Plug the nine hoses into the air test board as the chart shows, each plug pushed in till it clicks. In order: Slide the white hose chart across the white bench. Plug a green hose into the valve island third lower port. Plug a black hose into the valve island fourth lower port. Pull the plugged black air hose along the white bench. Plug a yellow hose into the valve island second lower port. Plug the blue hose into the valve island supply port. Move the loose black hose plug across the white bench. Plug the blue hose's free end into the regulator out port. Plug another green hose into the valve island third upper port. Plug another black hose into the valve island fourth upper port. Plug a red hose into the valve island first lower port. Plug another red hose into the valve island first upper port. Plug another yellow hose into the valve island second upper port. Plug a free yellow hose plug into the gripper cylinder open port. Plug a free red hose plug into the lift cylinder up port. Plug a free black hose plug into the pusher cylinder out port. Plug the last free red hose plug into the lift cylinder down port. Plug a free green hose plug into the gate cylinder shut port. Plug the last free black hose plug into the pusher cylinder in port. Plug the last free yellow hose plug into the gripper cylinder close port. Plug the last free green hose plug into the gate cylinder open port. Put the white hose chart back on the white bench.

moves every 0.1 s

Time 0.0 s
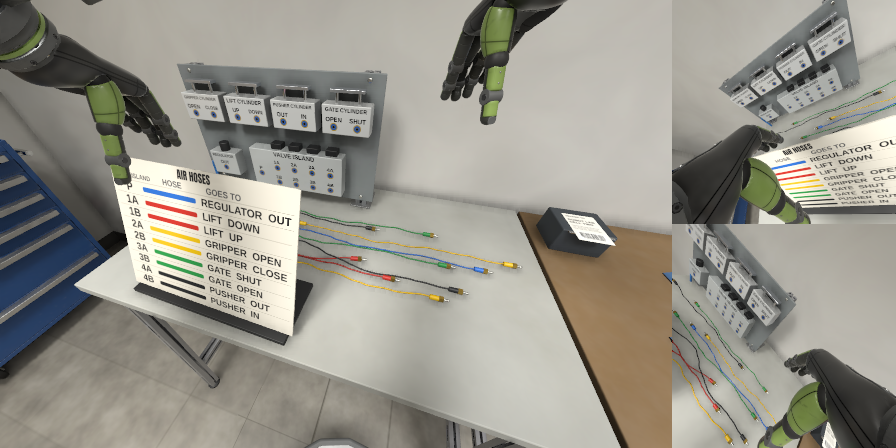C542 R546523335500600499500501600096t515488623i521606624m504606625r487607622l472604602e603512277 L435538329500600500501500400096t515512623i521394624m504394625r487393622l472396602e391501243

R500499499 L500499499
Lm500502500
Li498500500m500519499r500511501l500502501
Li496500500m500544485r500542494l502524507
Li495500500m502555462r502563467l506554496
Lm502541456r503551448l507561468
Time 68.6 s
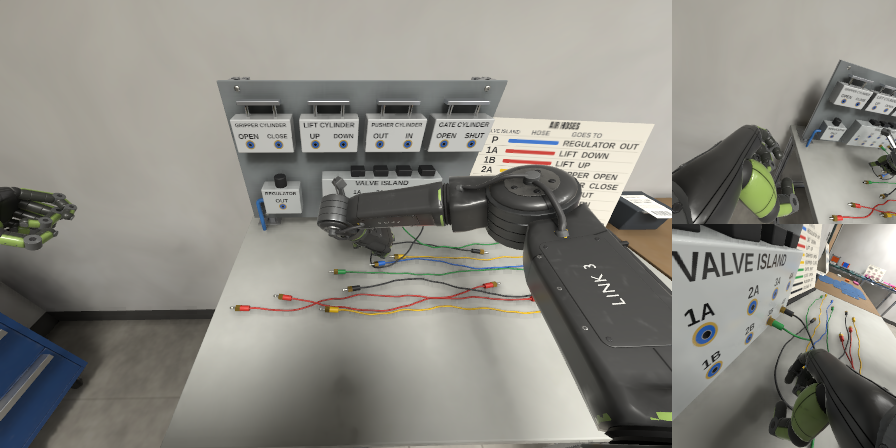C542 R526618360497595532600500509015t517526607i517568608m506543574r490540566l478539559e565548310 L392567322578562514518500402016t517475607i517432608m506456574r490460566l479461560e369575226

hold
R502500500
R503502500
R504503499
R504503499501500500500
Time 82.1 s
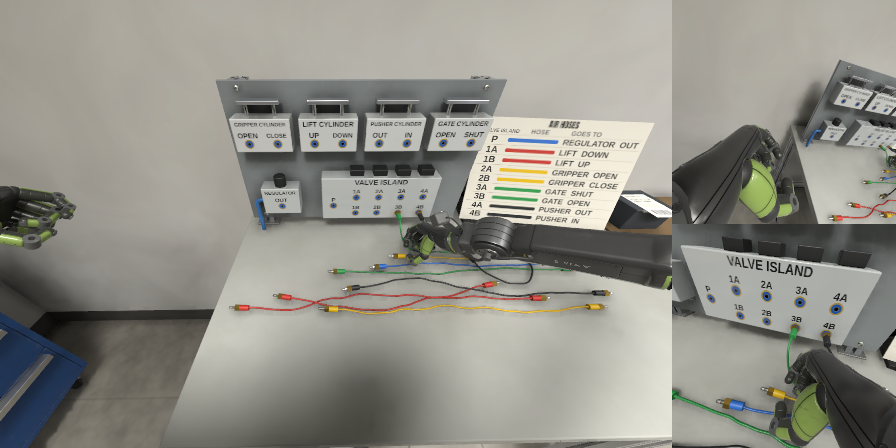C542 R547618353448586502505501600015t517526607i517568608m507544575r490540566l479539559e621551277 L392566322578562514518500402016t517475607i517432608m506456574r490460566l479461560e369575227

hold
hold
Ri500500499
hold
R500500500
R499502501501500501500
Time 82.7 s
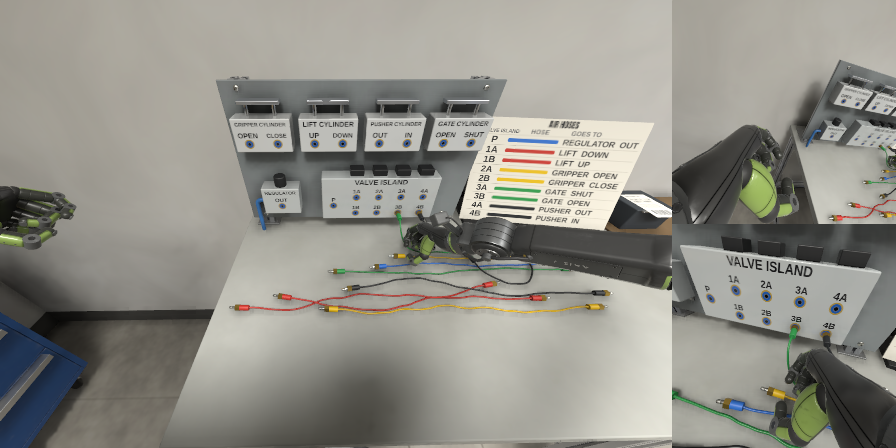C542 R547618354448586502505501600015t517526606i517568607m507544575r490540566l479539559e621551277 L392566322578562514518500402016t517475607i517432608m506456574r490460566l479461560e369575227

R499503502
R499503502
R498503502i500500501
R498504502
R499504502
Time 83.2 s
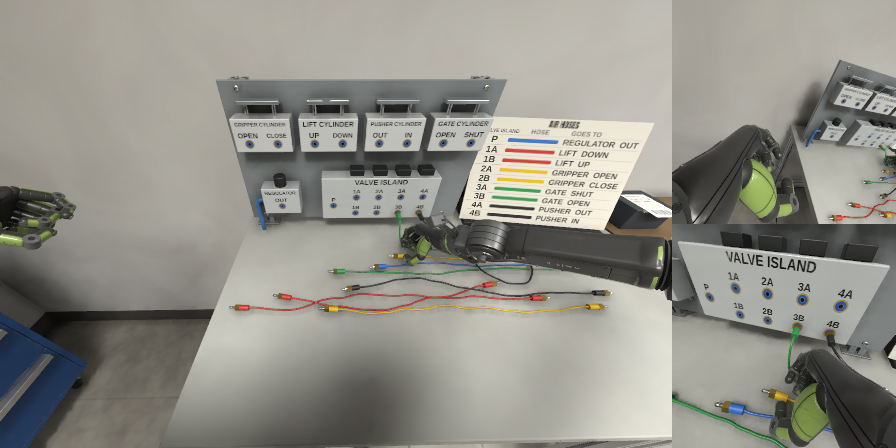C542 R546620355448585503505500600015t517526606i517569608m507544575r490540566l479539559e620552278 L392566322578562514518500402016t517475607i517432608m506456574r490460566l479461560e369575227

R499504502
R499504501
R500505500
R501505500
R501504500
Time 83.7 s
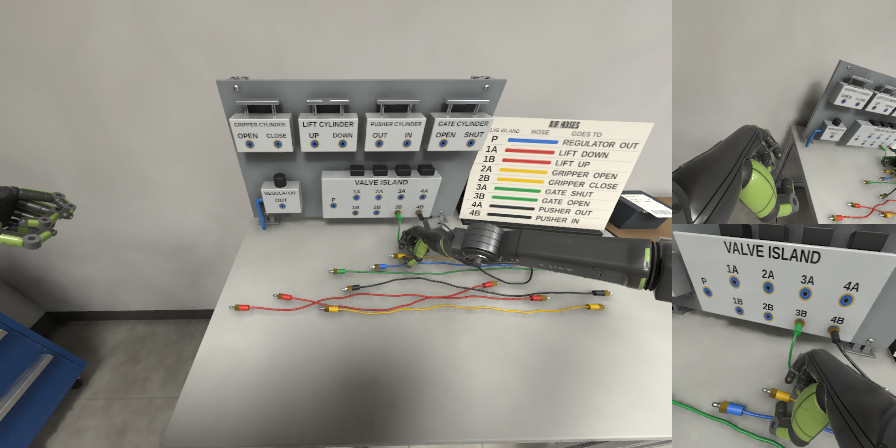C542 R545623356448585503505500600015t517526606i517568608m507544575r490540566l479539559e619554280 L392566322578562514518500402016t517475607i517432608m506456574r490460566l479461560e369575227

R501504499
R501504499
R501505499i499499500
R500505499
R500505499
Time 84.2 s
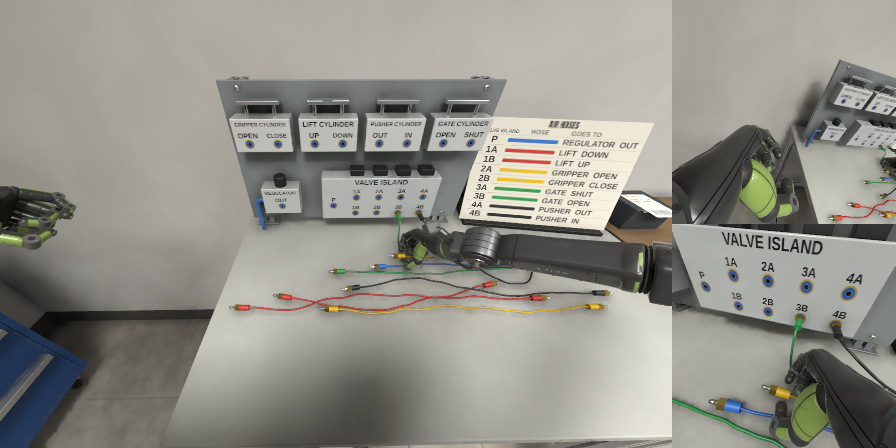C541 R545625356448585503505499600015t517526606i517568608m507544575r490540566l479539559e619556280 L392566322578562514518500402016t517475607i517432608m506456574r490460566l479461560e369575227

R501499499
hold
Rt500499500i500500499
hold
hold
hold
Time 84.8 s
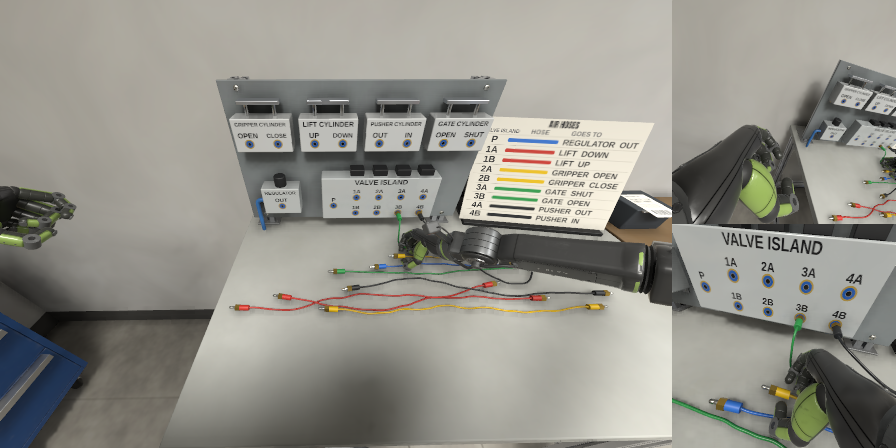C542 R545625356448585503505500600015t517526606i517568607m507544575r490540566l479539559e619555280 L392566322578562514518500402016t517475607i517432608m506456574r490460566l479461560e369575227

R500502500500497500500t500504500i500496500
R500504501500495500500i500496501
R500503501t500504500
R501503500500499500500t500503500i500497500
Rt499501500m500500499
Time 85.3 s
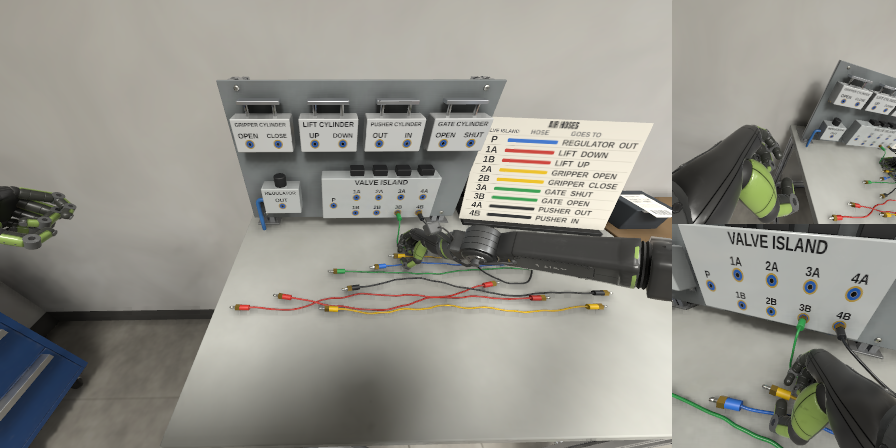C541 R545625357447585501501499600010t518529606i517565608m507544575r490540566l479539559e618554281 L392566323578562514518500402016t517475607i517432608m506456574r490460566l479461560e369575227

Rt500508497i502491496m500500497r500500498l500501498
Rt500512495i502487494r500500497l501500497
Rt501518492i503483491m500500497r500500497l501501497
Rt502519490i504483490m500500497r500500497l501501497
Rt502519490m500500497r500500497
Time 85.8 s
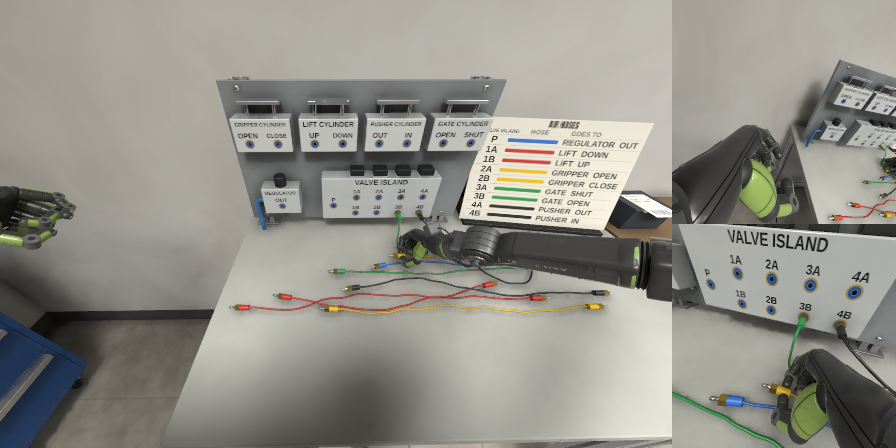C541 R545626356447585501501500600001t519535605i520558606m507544570r490540562l479540556e618554281 L392566322578562514518500402016t517475607i517432608m506456574r490460566l479461560e369575227

Rt502520489i503481488m500500497l500500498
Rt502520488m500500497r500500497l500500498
Rt502520487i505480487m500500497l500500498
Rt502521487i505479486m500500497r500501497l500501498
hold
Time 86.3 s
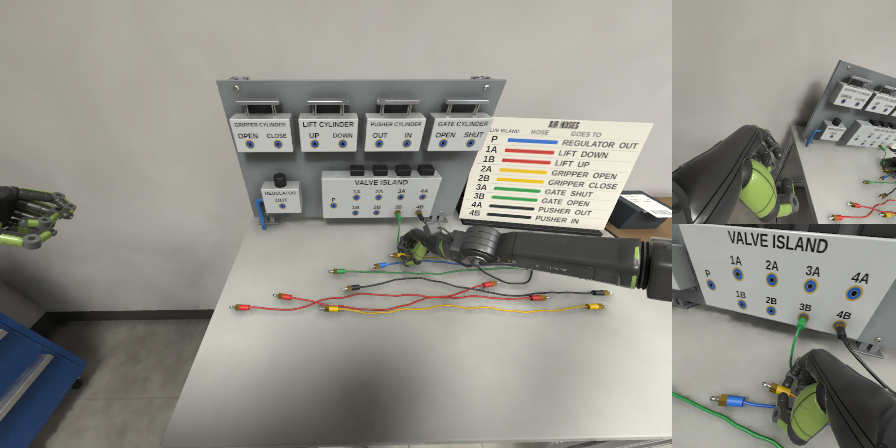C541 R545626356447585501501499600000t519537605i518558607m507544566r490541558l479540553e618554281 L392566323578562514518500402016t517475607i517432608m506456574r490460566l479461560e369575227

Rm500500497l500501498
Rt502521486m500501498r499501499
R500500500
R500497499
R501491498499503500500i505478485r500501499
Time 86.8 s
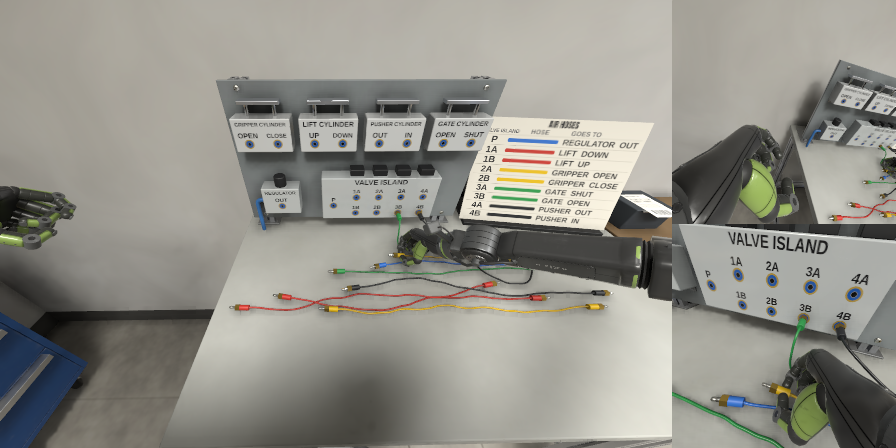C542 R545625356448585501501500600000t518537606i518557608m507545563r490542556l478541551e618554281 L392566322578562514518500402016t517475607i517432608m506456574r490460566l479461560e369575227

R501484497499506500500
R500476494500512500500
R499471493500518500500t502523485i505478484r500501500
R496468494500523500500
R491468496500526501500
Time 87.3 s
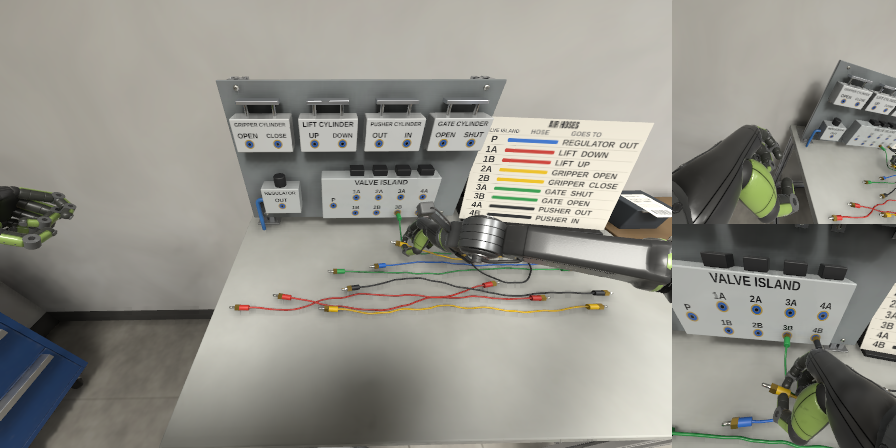C541 R544611354451586516532501595000t518537606i518557608m507545563r490543556l478541551e620554278 L392566322578562514518500402016t517475607i517432608m506456574r490460566l479461560e368575227

R484470498501527501500e481489522
R478474501501526500500
R475479503500526500500
R475484505500527500500
R481492507500527500500
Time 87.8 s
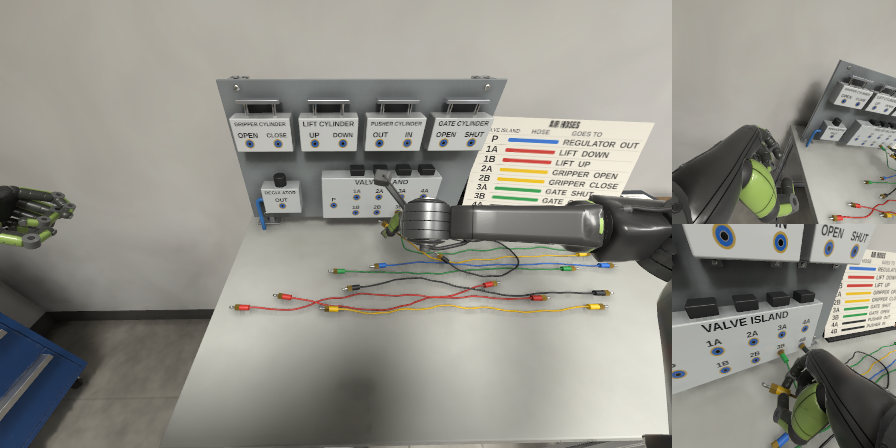C542 R533600357465585539574500567000t518537606i518557608m507545563r490543556l478541551e605548294 L392566322578562514518500402016t517475607i517432608m506456574r490460566l479461560e369575227

R487500508500527500500
R493507510500527500500
R496510512500527500500
R498512512500527500500
R498512511500525500500e460504514
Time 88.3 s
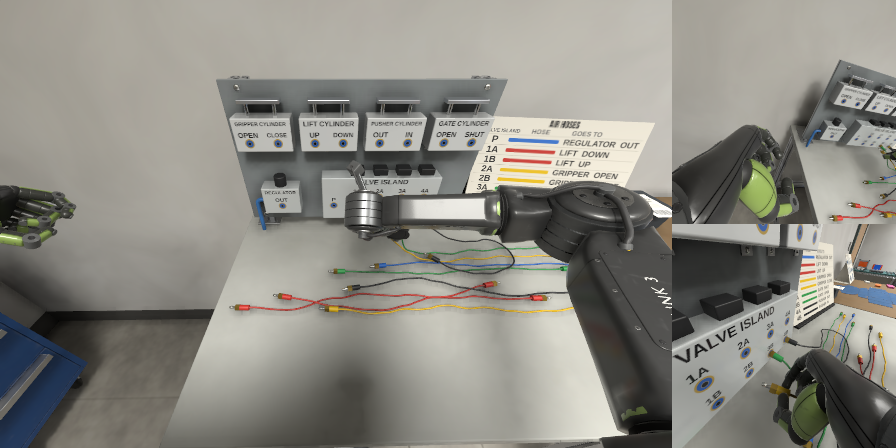C542 R531605364488585551597500522000t518537606i518557609m507545563r490543556l478541551e583551306 L392566322577562514518500402016t517475607i517432608m506456574r490460566l479461560e369575227

R499510510500522500500e464497510
R499506508501518500500e469495507
R500503504500511500500
hold
hold
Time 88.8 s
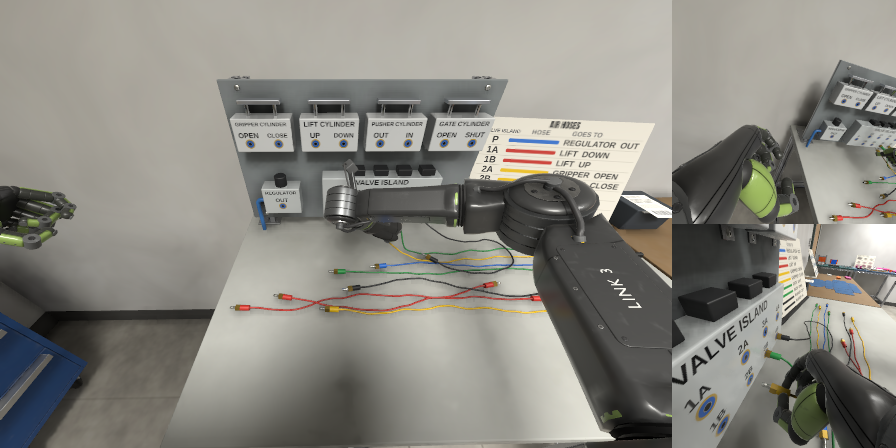C542 R532608367501585552600499500000t518537606i518557609m507545563r490543556l478541551e571551309 L392566322578562514518500402016t517475607i517432608m506456574r490460566l479461560e369575226

hold
hold
hold
R501500501
R501501504
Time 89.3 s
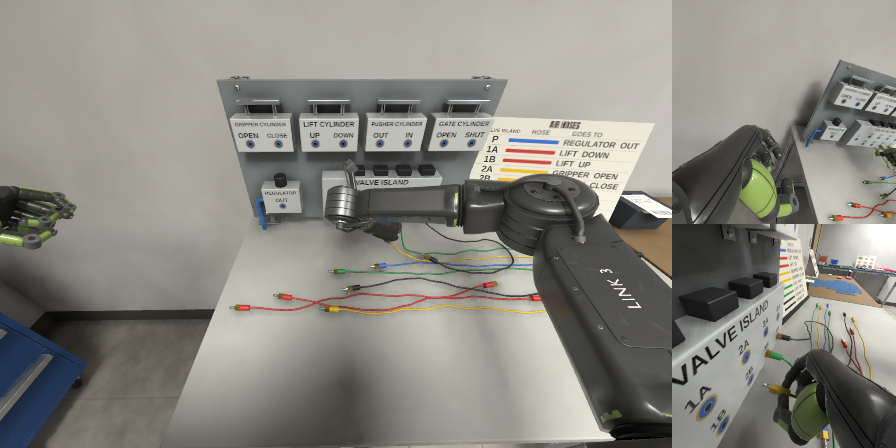C542 R532608368500585552600499500000t518537606i518557609m507545563r490543556l478541551e571551309 L392566322578562514518500402016t517475607i517432608m506456574r490460566l479461560e369575227

R502501505
R502500506
R502500506
R501499506
R501499506
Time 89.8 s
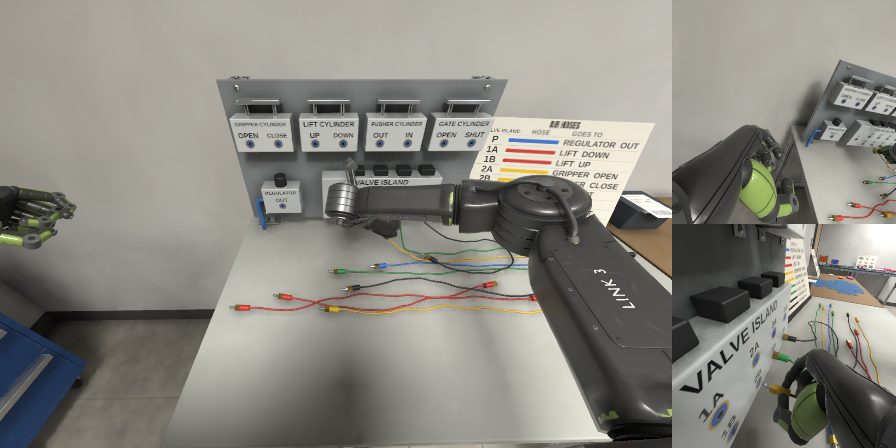C542 R532609372500585552600499500000t518537606i518557609m507545563r490543556l478541551e569551310 L392566322578562514518500402016t517475607i517432608m506456574r490460566l479461560e369575227

R501499506
R501499504
R500498503
R500496502
R500495502
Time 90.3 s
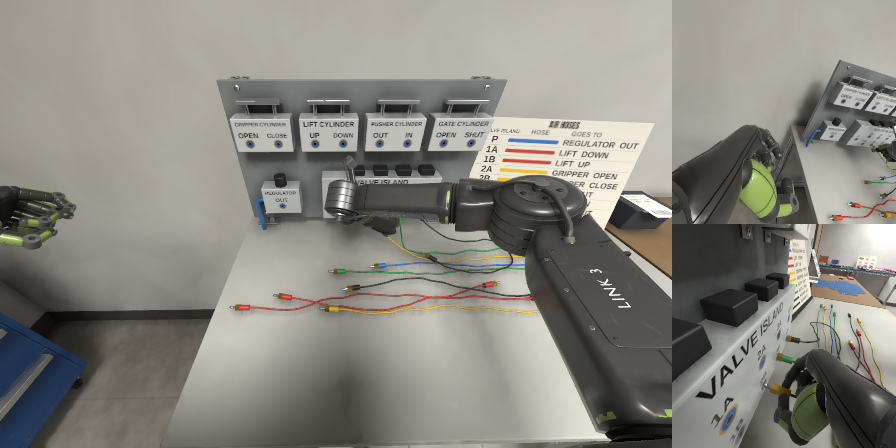C541 R532608374500585552600499500000t517537606i518557609m507545563r490543556l478541551e568551310 L392566322578562514518500402016t517475607i517432608m506456574r490460566l479461560e369575227

R500496503
hold
R500497502
hold
hold
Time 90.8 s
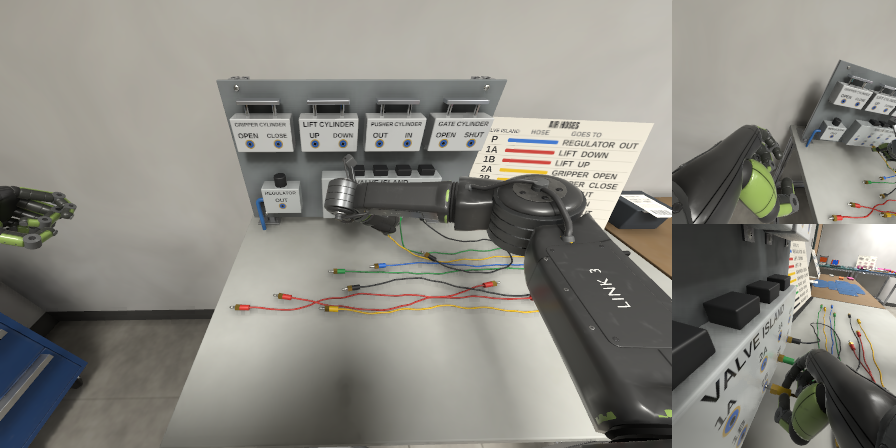C541 R532608374500585552600499500000t516537606i518557609m507545563r490543556l478541551e567551310 L392566323578562514518500402016t517475607i517432608m506456574r490460566l479461560e369575227

R499498504
R498498507
R497498509
R497497510
R496498512
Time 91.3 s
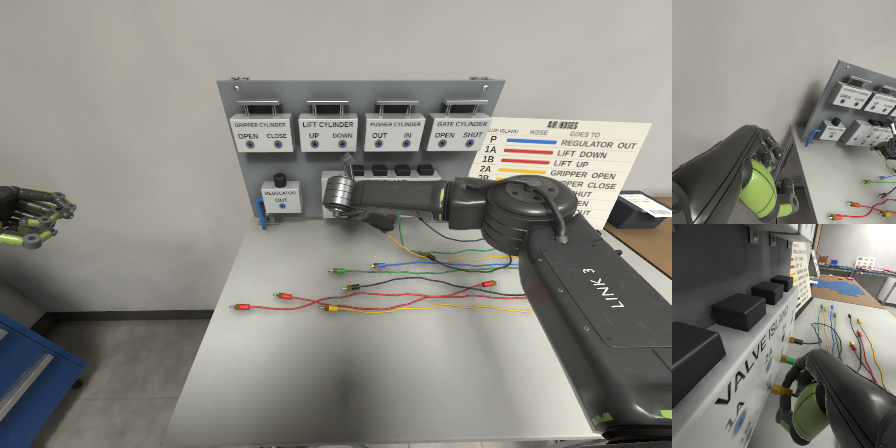C541 R531608377501586552600499499000t515538606i518558609m507545563r490543556l478541551e565552311 L392566323577562514518500402016t517475607i517432608m506456574r490460566l479461560e369575228

R496498513
R496498512
R497499509501499501500
hold
hold
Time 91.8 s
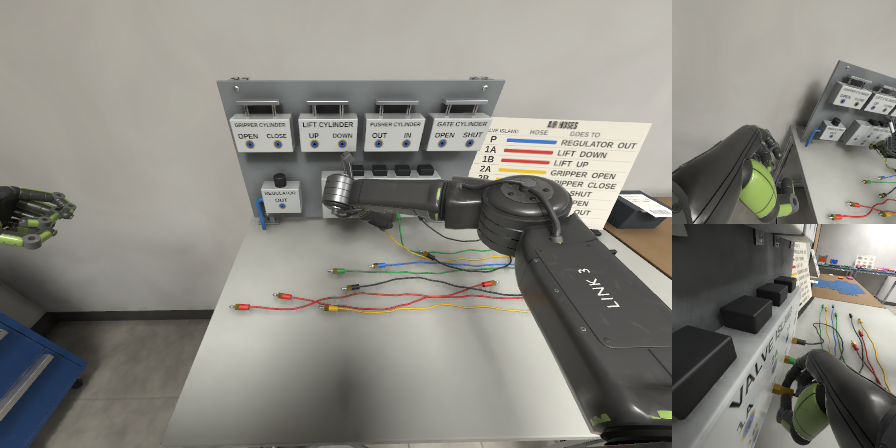C541 R530607378501585552600500499000t514538605i518559609m507545563r490543556l478541551e564552312 L392566323577562514518500402016t517475607i517432608m506456574r490460566l479461560e368575228

hold
R498499504
R499499501
R500499499
R501499497
